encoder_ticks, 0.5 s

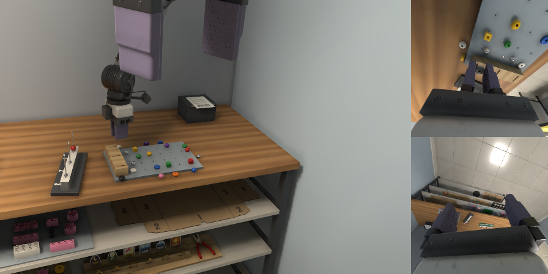R joints 76 21 -70 72 -107 99 -133, 632 -125 528, 0 0 -100, 0 -100 0, 94. L joints -20 56 -69 102 -4 -44 -26, 1 329 80, 0 0 -100, 95 -30 0, 18. Torso joints 655. Base. Camera 855 -385 610, -54 73 -43, 78 62 8
2914,2289,1246,2869,831,3179,539,94,1819,2684,1264,3207,2008,1549,1747,18,655,0,0,2048

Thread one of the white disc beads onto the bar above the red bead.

2915,2289,1247,2869,832,3179,539,94,1748,2599,1245,3322,1898,1366,1778,0,655,0,0,2048
